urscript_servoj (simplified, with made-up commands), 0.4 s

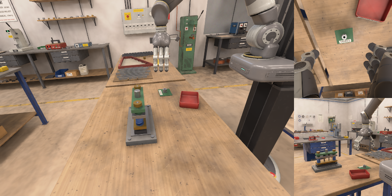R joints 5 22 4 104 -19 64 -104, 580 -17 1041, 0 0 -100, 6 100 0, 136, tips 0 -81 176, 30 78 178, 0 78 178, -30 78 178. Torso joints 784. Camera 591 803 1261, 10 -87 -48, -99 -8 -7
servoj([0.0929, 0.3755, 0.0740, 1.8196, -0.3336, 1.1102, -1.8177])
rq_move(28)
set_thumb([0.000, -0.081, 0.176])
set_index([0.030, 0.078, 0.178])
set_middle([0.000, 0.078, 0.178])
set_ring([-0.030, 0.078, 0.178])
set_torso([0.784])

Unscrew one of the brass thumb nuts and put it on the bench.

servoj([-0.0458, 0.4021, 0.0621, 1.7422, -0.3507, 1.1714, -1.4887])
rq_move(73)
set_thumb([0.000, -0.070, 0.176])
set_index([0.030, 0.060, 0.178])
set_middle([0.000, 0.060, 0.178])
set_ring([-0.030, 0.060, 0.178])
